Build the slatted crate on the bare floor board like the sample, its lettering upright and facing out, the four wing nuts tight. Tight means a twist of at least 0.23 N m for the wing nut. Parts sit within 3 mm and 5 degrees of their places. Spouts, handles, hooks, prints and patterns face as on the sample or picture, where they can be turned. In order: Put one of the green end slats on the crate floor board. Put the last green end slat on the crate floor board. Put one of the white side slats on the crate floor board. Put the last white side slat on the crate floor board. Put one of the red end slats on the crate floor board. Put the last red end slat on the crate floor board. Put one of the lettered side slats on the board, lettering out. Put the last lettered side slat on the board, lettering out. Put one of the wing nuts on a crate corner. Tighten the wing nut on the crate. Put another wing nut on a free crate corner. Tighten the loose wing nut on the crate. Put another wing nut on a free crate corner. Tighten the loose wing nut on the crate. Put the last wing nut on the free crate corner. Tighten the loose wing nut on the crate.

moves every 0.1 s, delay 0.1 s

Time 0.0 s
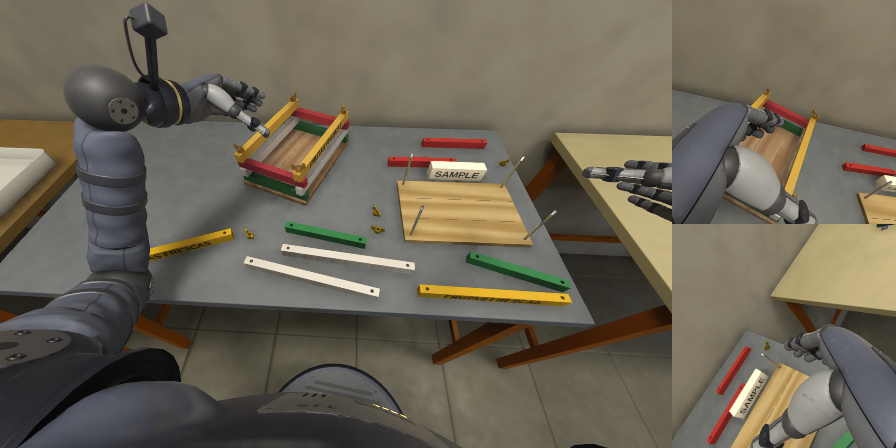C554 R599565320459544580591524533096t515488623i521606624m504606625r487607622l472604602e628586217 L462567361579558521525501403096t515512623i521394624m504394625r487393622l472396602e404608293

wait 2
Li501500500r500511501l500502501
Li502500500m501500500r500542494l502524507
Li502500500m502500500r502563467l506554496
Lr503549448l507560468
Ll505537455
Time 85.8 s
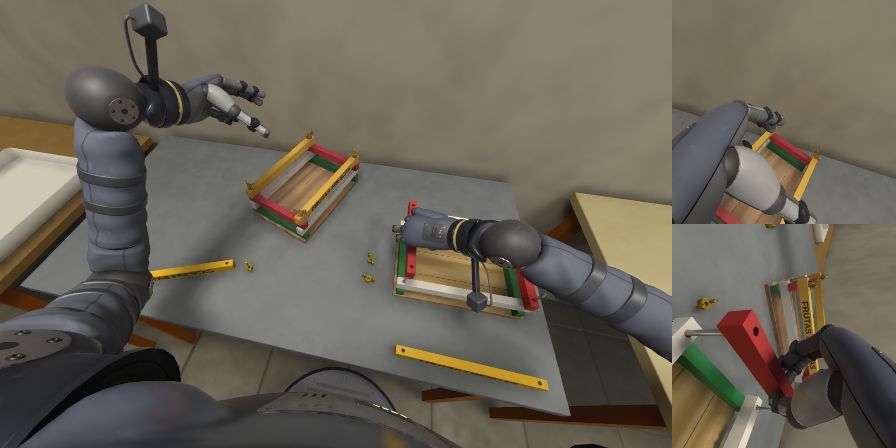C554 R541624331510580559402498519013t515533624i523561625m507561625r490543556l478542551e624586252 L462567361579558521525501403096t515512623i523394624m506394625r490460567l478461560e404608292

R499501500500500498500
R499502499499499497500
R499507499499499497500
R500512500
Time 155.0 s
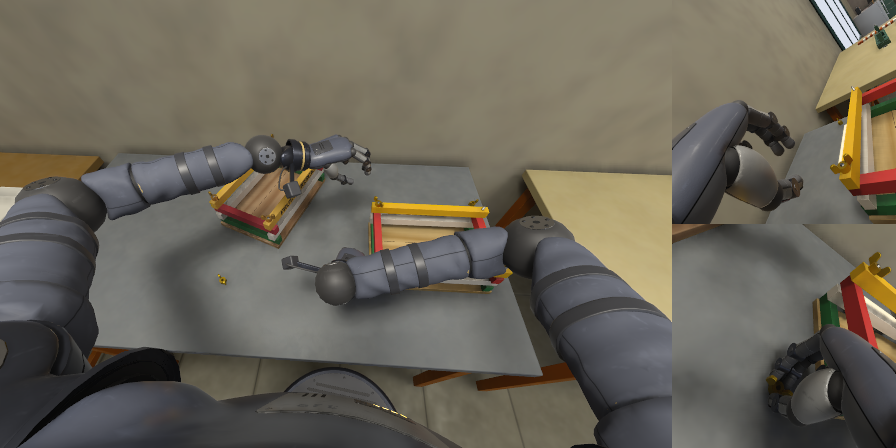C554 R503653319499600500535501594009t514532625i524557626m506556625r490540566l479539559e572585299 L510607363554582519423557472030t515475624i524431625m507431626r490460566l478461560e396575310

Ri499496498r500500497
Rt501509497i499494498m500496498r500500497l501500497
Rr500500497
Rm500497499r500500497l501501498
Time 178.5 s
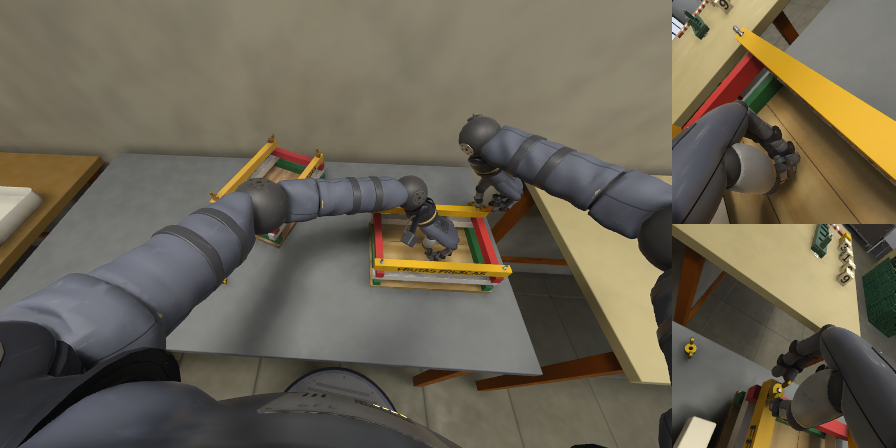C554 R593625356500600499600500493023t515529624i523567626m505566625r490540566l479539560e606565290 L561650333501600500405501530000t515458624i523451625m507451625r490457556l478458551e466584320

R501501506501467501500t514501498e521491483
R500499506501470501500t511501498m500500499e519489484
R500494506500478501500t508501499m501503502
R501491504499486501500t503501500m502504503
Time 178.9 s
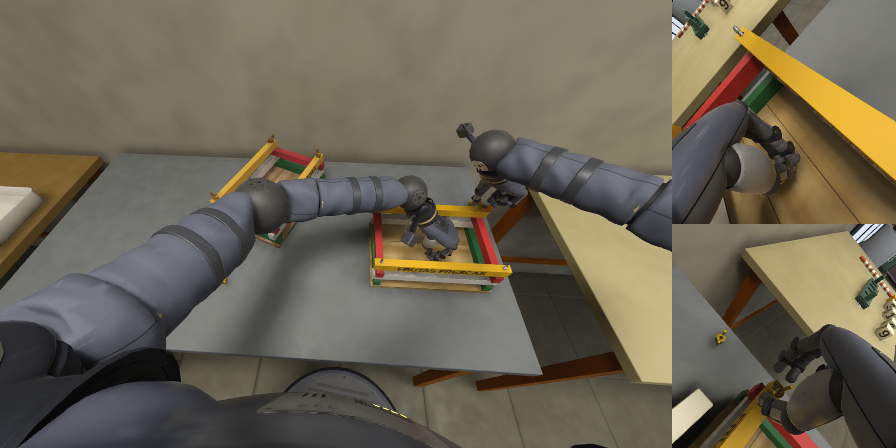C554 R593624357500600500594500533024t527528622i523569626m505566623r490540566l479539560e614561283 L561650333501600500405501530000t515458624i523451625m507451625r490457556l478458551e466584320

R502490502499491500500t492497502
R501493501500494500500t489497502
R501497502t490497501
Rt494499500
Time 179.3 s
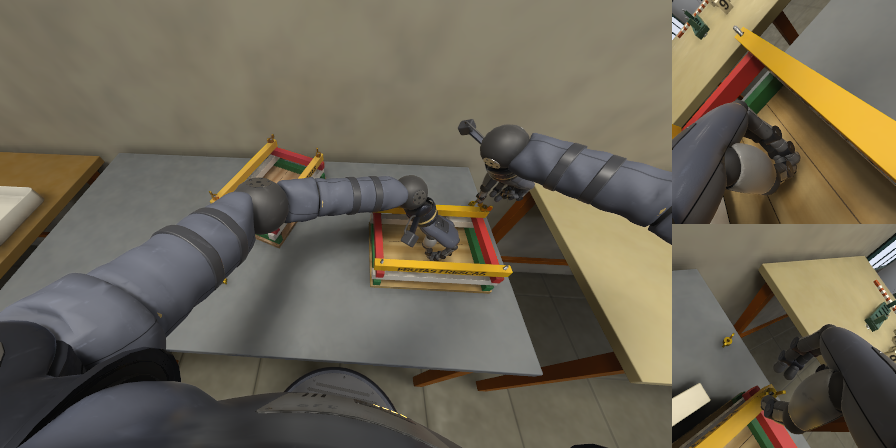C554 R593620357500600500591500542029t518525624i523569626m507569625r490540566l479539560e616559281 L561650333501600500405501530000t515458624i523451625m507451625r490457556l478458551e466584320

hold
hold
R502500504499498501500
R503497505499495501500 L496516501r500499499
R505497508500491500500 L498504501500500501500t501495498i500500499m500499499r500500501l501501501
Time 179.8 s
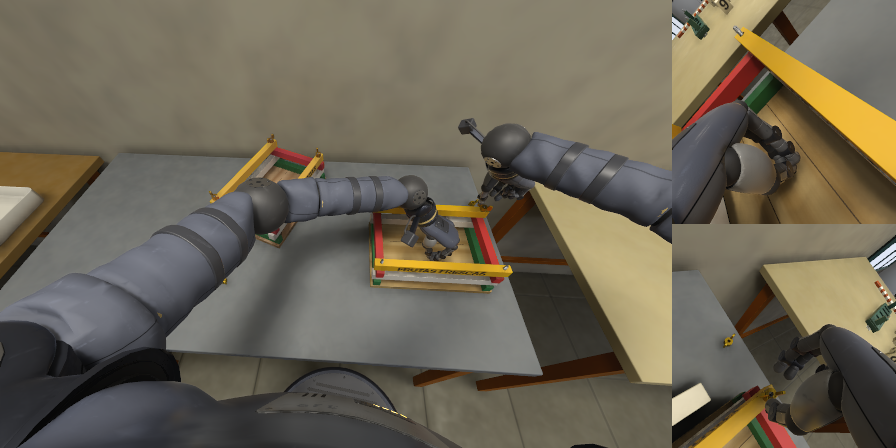C554 R593619357499600500590501544029t515525624i523569626m507569625r490540566l479539560e616558281 L561650333501600500405501530000t515458624i523451625m507451625r490457556l478458551e466584320

R506499510500487500500 L498490501500499500500t501508500i501489501m500489500r500503504l501502505
R506500511500484500500 L490477503499496496500t500517501i501482501m500482501r500502508
R505499510501482500500 L479469505498493493500t499518501m500484501r500501507
R504500510501481500500 L467469507498490491500i499490500m499490501l500500502e447489512
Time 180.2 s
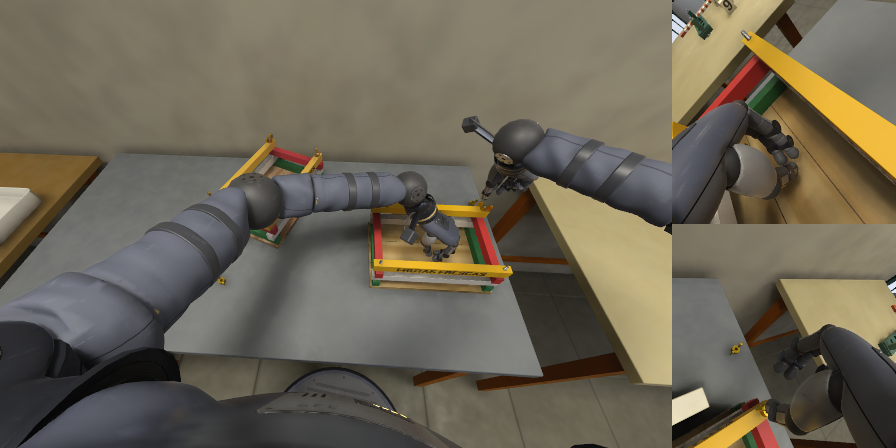C554 R594618360499600499579501561029t515525624i523569626m507569625r490540566l479539560e617557276 L557644332504600499404504526016t515468624i524437626m507437625r490460562l479460556e455581322

R504502510500482500500 L462470507498489489500r500500502l500500502e440490508
R505504511500482500500 L460472508498488488500r500500502
R507505511500482500500e504497495 L461473509498487488500l500500502
R506505511501482500500 L461475508498487488500
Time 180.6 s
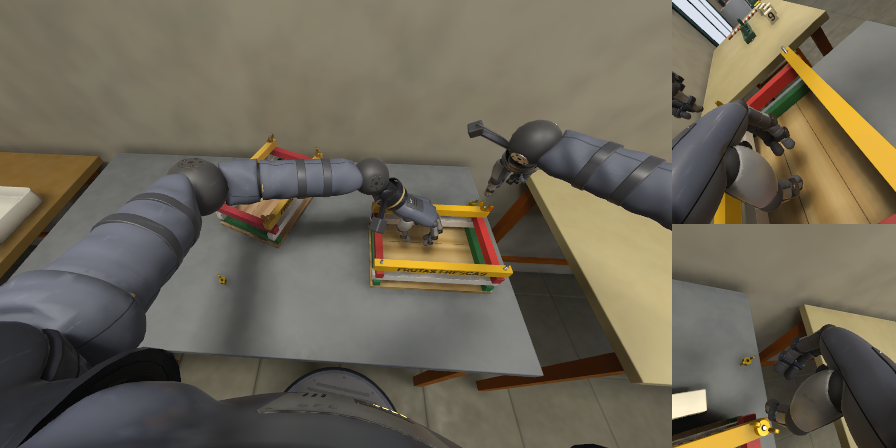C554 R597619365500600499560501580029t515525624i523569626m507569625r490540566l479539560e620557274 L543631336520598499403520509030t515476624i523431626m506431626r490460566l478460558e430578323

R505505511501482501500 L460475507499488488500l500501501
R505507510500482501500 L460476507500488488500
R506507510500482500500 L460476508501487488500
R506508511500481500500 L461477508501487488500e453494477
